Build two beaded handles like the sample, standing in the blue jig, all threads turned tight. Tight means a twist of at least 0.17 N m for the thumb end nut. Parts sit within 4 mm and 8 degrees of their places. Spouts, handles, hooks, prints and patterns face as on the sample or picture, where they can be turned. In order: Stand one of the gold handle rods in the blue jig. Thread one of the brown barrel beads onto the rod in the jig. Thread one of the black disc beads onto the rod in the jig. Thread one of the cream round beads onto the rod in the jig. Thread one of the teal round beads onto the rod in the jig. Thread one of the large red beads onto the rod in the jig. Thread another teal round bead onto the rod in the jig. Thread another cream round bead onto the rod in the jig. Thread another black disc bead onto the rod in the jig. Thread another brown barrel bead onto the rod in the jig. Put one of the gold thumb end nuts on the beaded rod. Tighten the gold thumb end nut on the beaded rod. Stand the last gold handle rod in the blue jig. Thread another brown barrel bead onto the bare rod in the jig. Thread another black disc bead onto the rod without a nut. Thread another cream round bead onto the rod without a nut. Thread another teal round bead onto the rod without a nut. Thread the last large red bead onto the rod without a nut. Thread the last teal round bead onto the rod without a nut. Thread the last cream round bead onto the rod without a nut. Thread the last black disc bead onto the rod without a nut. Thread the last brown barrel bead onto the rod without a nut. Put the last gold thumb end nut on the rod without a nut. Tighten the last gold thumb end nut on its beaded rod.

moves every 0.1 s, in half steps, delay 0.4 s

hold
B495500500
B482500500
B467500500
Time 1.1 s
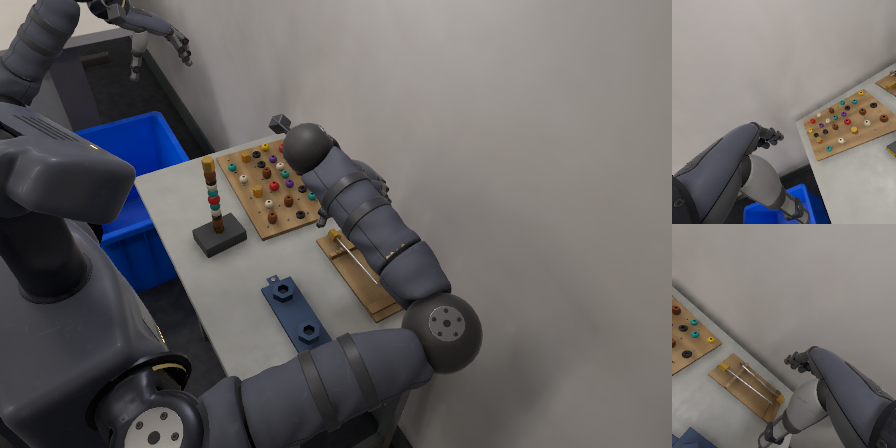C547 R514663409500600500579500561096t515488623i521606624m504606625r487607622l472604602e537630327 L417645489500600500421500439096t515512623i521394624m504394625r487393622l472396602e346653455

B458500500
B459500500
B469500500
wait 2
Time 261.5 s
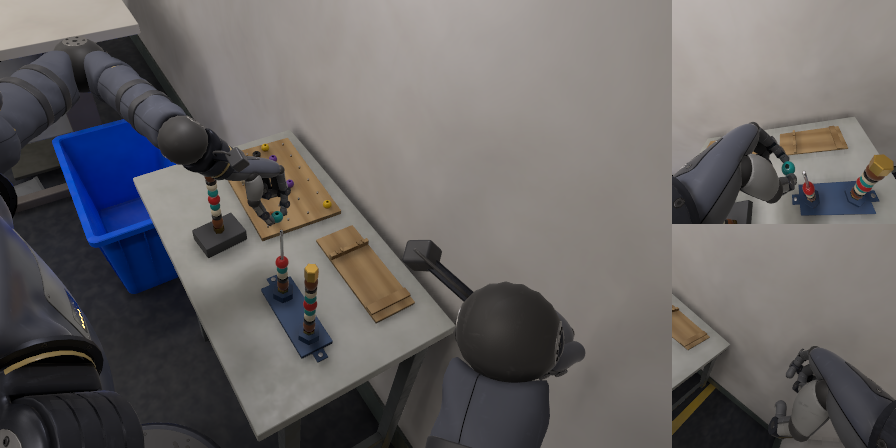C547 R552627316500600500579500561021t516522606i517573607m506544574r490540566l478539559e506607230 L482665405528593475433500426009t515470624i515438626m506455563r490458556l478458551e394625456

hold
L503502495
L508502489
L510504485e520494497
L511504488e518496496
L507504493
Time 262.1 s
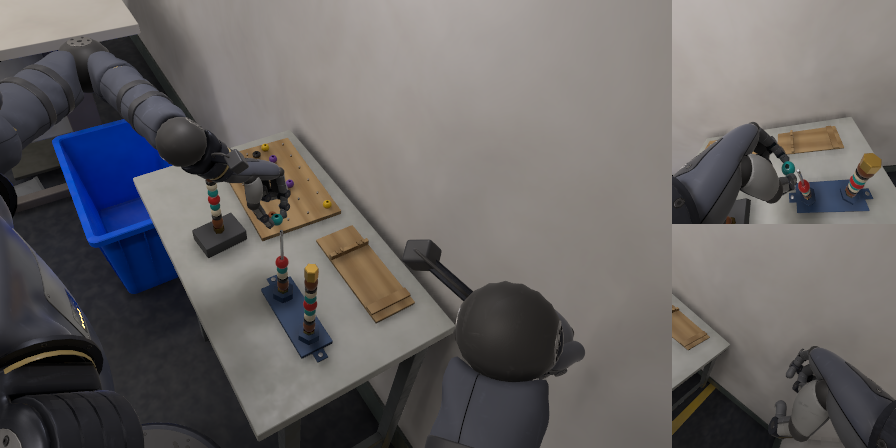C547 R552627316500600500579500561021t516522606i517573607m506544574r490540566l478539559e506607230 L482665404528593475433500426009t515470624i515438626m506455563r490458556l478458551e395625455

L501510498
L498514499
L498522499
L500542500
L500564500
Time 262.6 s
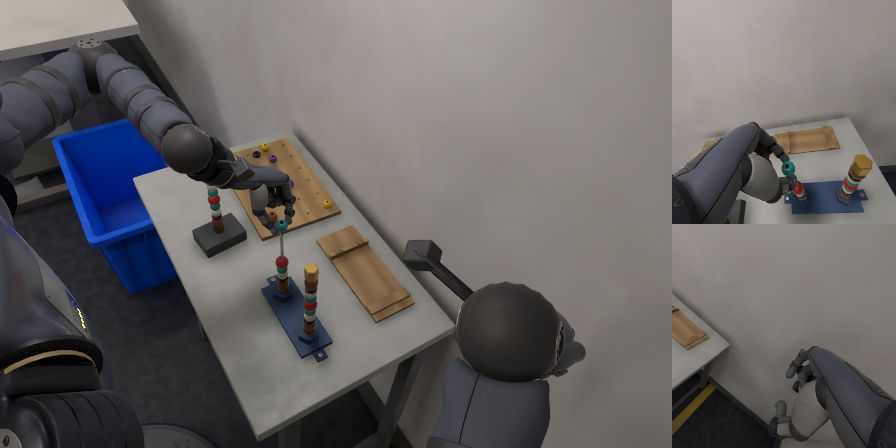C547 R552627316500600500579500561021t516522606i517573607m506544574r490540566l478539559e506607230 L484666401528593475433500426009t515470624i515438626m506455563r490458556l478458551e399625454

L499574502e493536495
L500572500e496534495
L500552500
L498530499
L498512499
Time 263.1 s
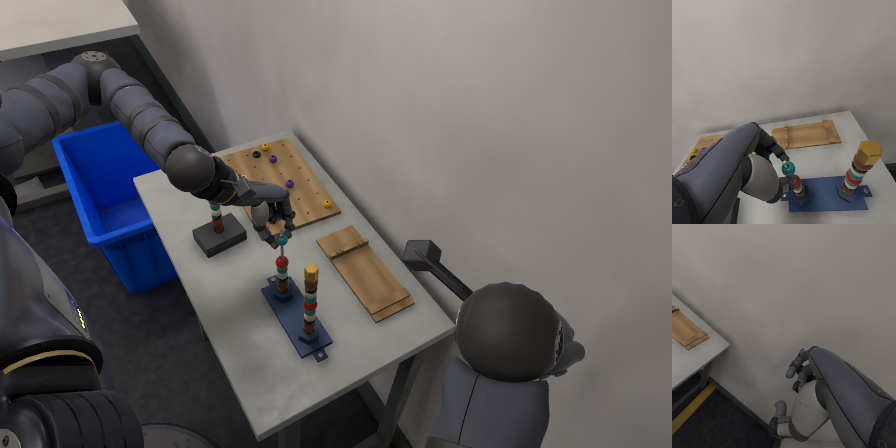C547 R552627316500600500579500561021t516522606i517573607m506544574r490540566l478539559e506607230 L484679401527593475433500426009t515470624i515438626m506455563r490458556l478458551e398633453

Lt502491498i501509497r500499499
hold
hold
hold
hold
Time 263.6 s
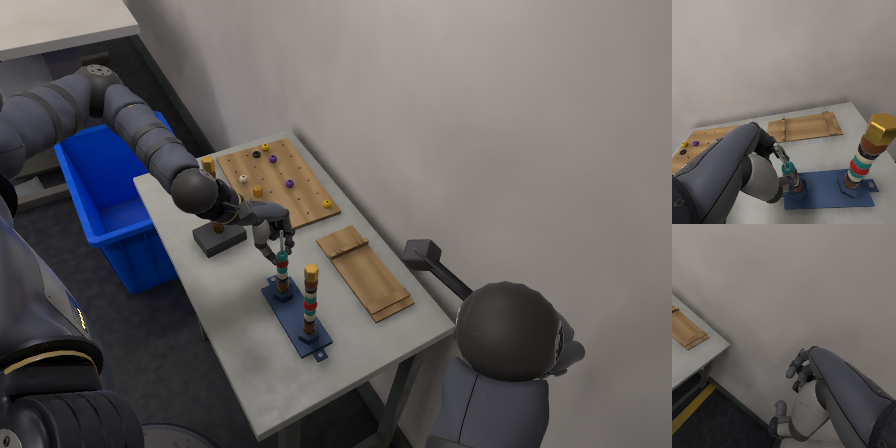C547 R552627316500600500579500561021t516522606i517573607m506544574r490540566l478539559e506607230 L484687401528593475433500426009t515470624i515438626m506455563r490458556l478458551e397637453

Lt501495499i501504499
L500500500500502500500t499500500i500501500
Lt500502500i500499500
L499498502500500500500t500503500i500498500
L490490510t500504500i499496500
L481478523t500505500i500493500m500500502r500501502l500501501
L474468550500504500500t500503500m500499504r500502506l501503503
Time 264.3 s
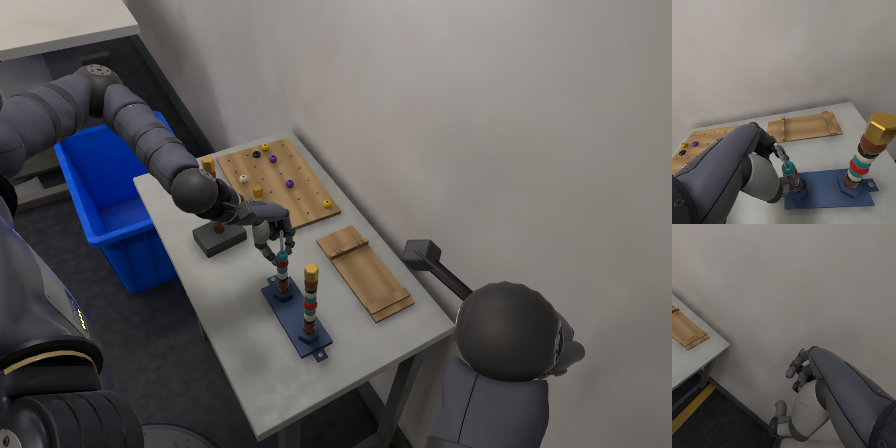C547 R552627316500600500579500561021t516522606i517573607m506544574r490540566l478539559e506607230 L484687401527593475433500426011t516472624i515437626m506455563r490457556l478458551e397637453

L470462577500510500500m500501504r500501504l501502505e411454522
L469464596501516498500m500500506r500501503e398450516
L473468603500518497500m500500505r500501505l500500502e399454507
L476476606500518497500m500500504l500500502
L478486607501518498500r500500504
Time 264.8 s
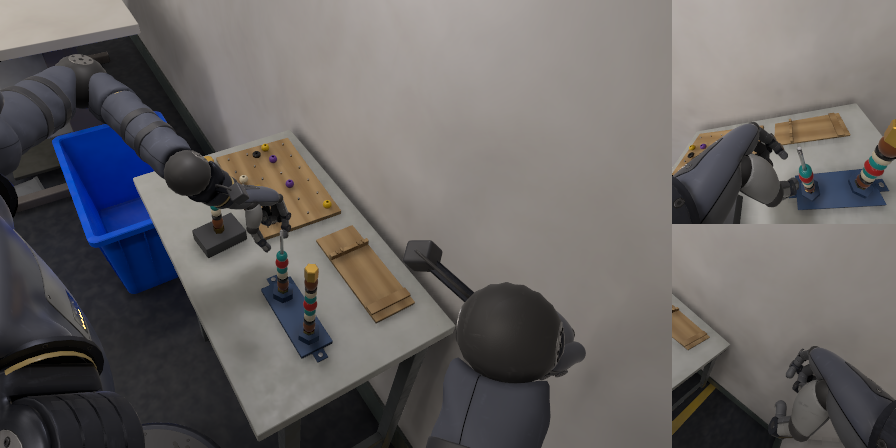C547 R552627316500600500579500561021t516522606i517573607m506544574r490540566l478539559e506607230 L479681411527593474430500428019t516477624i515430626m506455566r490459560l479461554e385631456

L473502606500518500500m500500502l500500502
L469518606500518500500m500500502
L468536600500516500500l500500502
L467550592502514501500m500501501
L466558589502514501500m500501501l501500501
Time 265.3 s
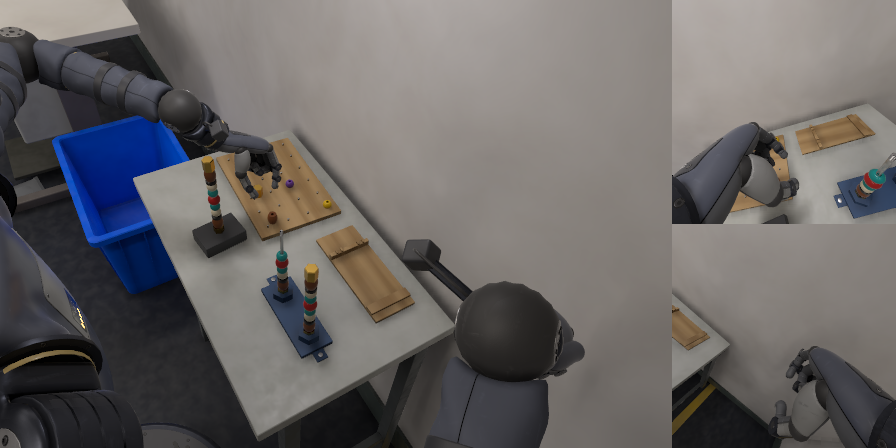C547 R552627316500600500579500561021t516522606i517573607m506544574r490540566l478539559e506607230 L472676440523592470419501441020t515477624i515429626m506455572r490460565l478461557e362622456

L466562586502514501500
L467564584502514501500
L468562583500514500500
L468562580500514500500
L469560574502512501500
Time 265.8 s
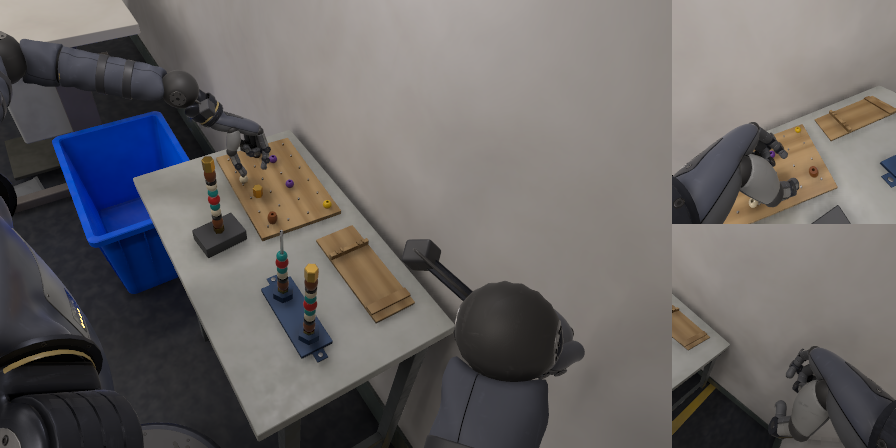C547 R552627316500600500579500561021t516522606i517573607m506544574r490540566l478539559e506607230 L463689465518593467412500452019t515477624i515430626m507456574r490460566l479461559e357625455

L481550550502508501500e527526500
L490538525
L497520508
L497508500
hold
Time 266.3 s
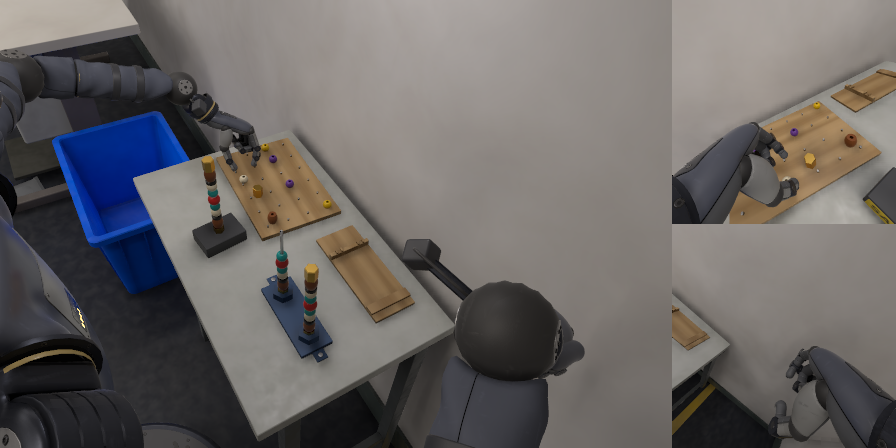C547 R552627316500600500579500561021t516522606i517573607m506544574r490540566l478539559e506607230 L456704484514593465408500462019t515477624i515430626m507456574r490460566l479461559e361632455

hold
hold
L503510500500502500500
L503522500
L501532498
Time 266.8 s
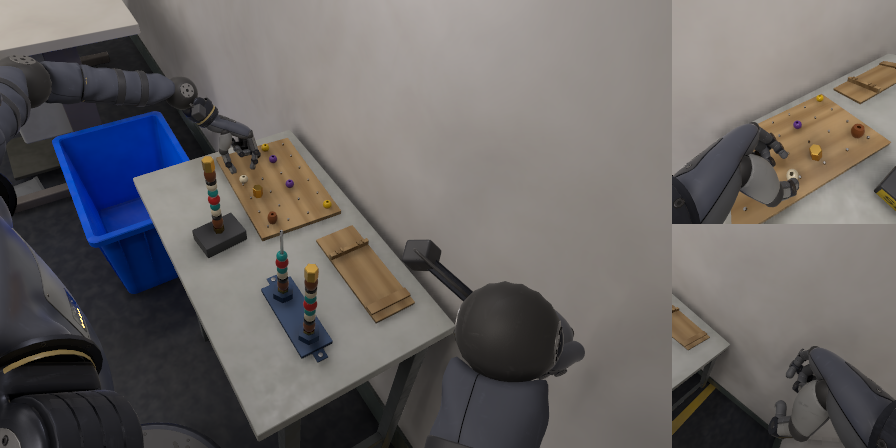C547 R552627316500600500579500561021t516522606i517573607m506544574r490540566l478539559e506607230 L455708486514593465407500462019t515477624i515430626m507456574r490460566l479461559e364635455

L500534500
L500526500
L500516500
L500508500
hold
hold
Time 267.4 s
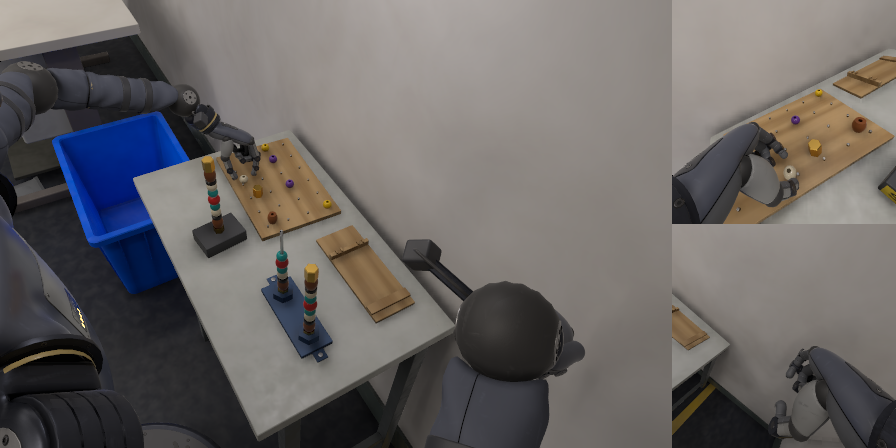C547 R552627316500600500579500561021t516522606i517573607m506544574r490540566l478539559e506607230 L455715486514593465407500463019t515477624i515430626m507456574r490460566l479461559e366639454

hold
Lt500495500i500506500
hold
Lt500495500i500506500
Lt499496500i500506500
Lt499496500i500506500
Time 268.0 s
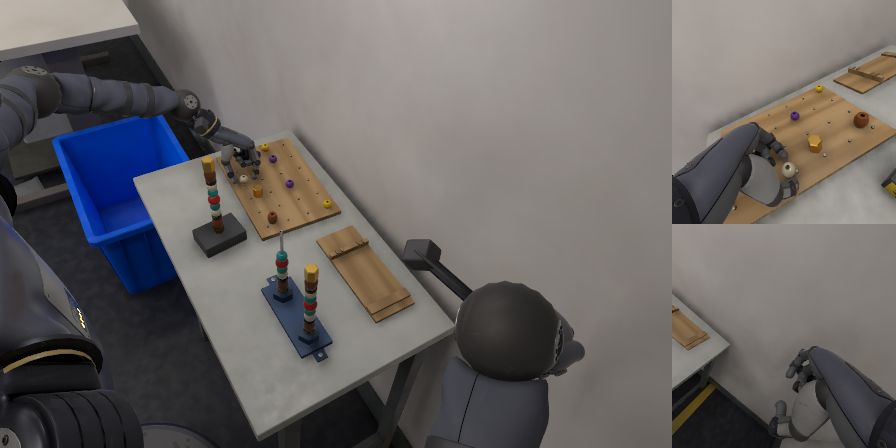C547 R552627316500600500579500561021t516522606i517573607m506544574r490540566l478539559e506607230 L455716486514593465407500463017t516476624i515431626m507456574r490460566l479461559e367640454

Lt499498500
Lt501496499i501505498
Lt501491497i501509496m500500497r500500497l500500498
L500492500i501509497
L501474498t501490497m500500497r500500497l501500497
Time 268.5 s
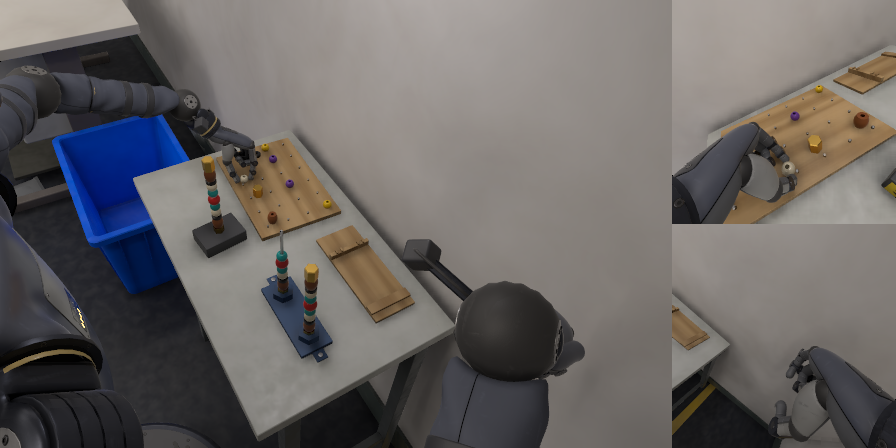C547 R552627316500600500579500561021t516522606i517573607m506544574r490540566l478539559e506607230 L455716486514593465407500463009t515471625i515438626m507456574r490460566l479461559e367640454

L505452486500498500500m500500497r500500497
L513430465499496502500i502510497m500500497l501499498
L523424443500494503500m500500497r500500497l500500498e471442506
L532432424500492503500
L535440412498490503500t501491498m500500497r499500497l500500498
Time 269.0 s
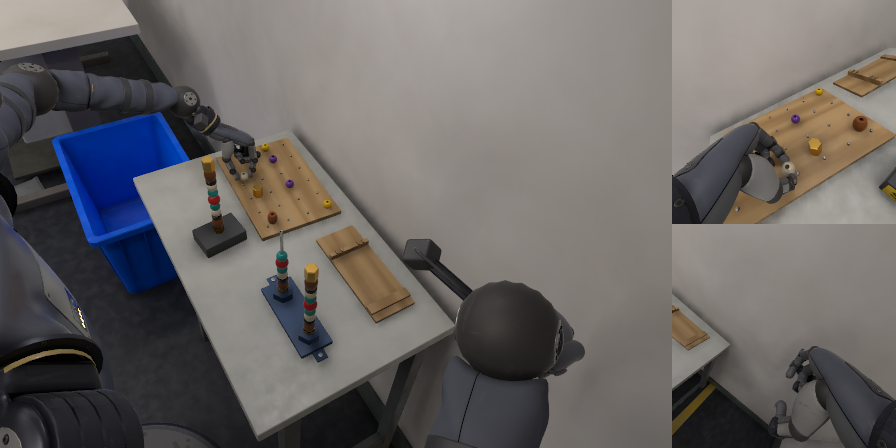C547 R552627316500600500579500561021t516522606i517573607m506544574r490540566l478539559e506607230 L456711485514593465407500463008t515470624i515439626m507456570r491460562l479461556e364637454

L538444409498490503500
L537444411498490503500m500500497r500499498l500499498
L535446410498488503500
L535448407499488502500m500499498r500499499
L535448407499486502500
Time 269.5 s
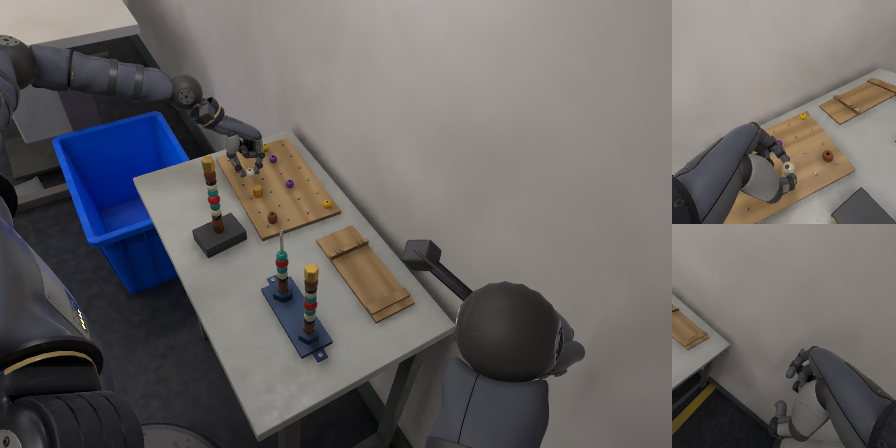C547 R552627316500600500579500561021t516522606i517573607m506544574r490540566l478539559e506607230 L464693464514593466410497456008t515470624i516439626m507456566r490460558l479460553e360625456

L533450406499484502500m500499498r499499499l500499499e537482507
L530454403500484500500
L528454402500482497500
L526456401500480497500r500498499
L525460400500478497500
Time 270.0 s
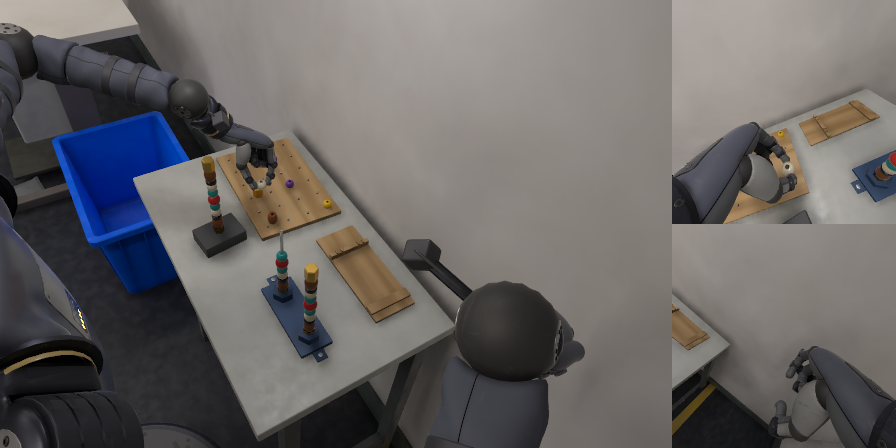C547 R552627316500600500579500561021t516522606i517573607m506544574r490540566l478539559e506607230 L473679439516593468416496446009t515470624i516439626m507455563r490459557l479459552e366620457

L522464400501478496500
L518470417501482496500e585490492
L512480442501486498500
L506488467501492498500
L502496487
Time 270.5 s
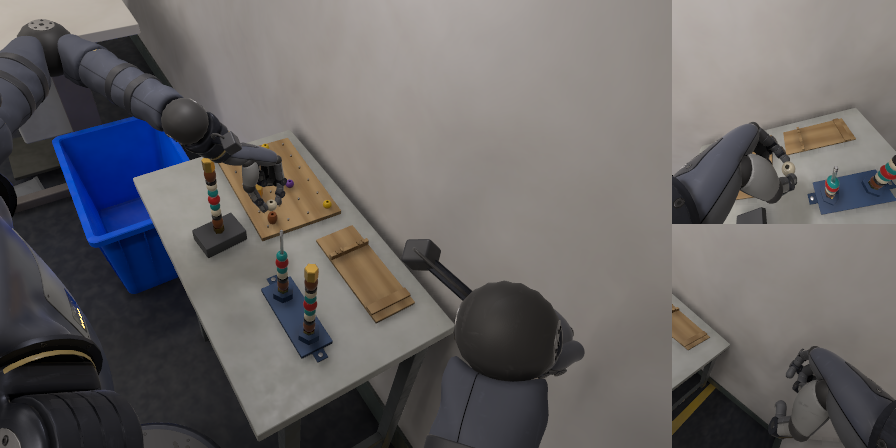C547 R552627316500600500579500561021t516522606i517573607m506544574r490540566l478539559e506607230 L480668413524593472428499431009t515470624i516439626m507455562r490457556l478459551e385619457

L500498497
hold
hold
hold
L506502495499498502500
